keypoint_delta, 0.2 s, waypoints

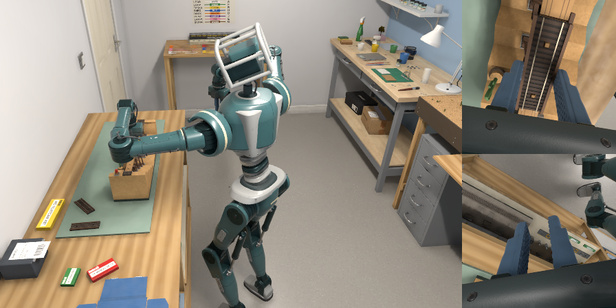R -59 843 1750, 1 100 0, 76 -1 -65, 22. L -446 887 1432, -1 100 -1, 100 1 8, 35. Base. Camera 1047, 0 54 84, 100 0 0

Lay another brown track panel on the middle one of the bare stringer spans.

R500500500 L500500500515500501485500499 B500500500
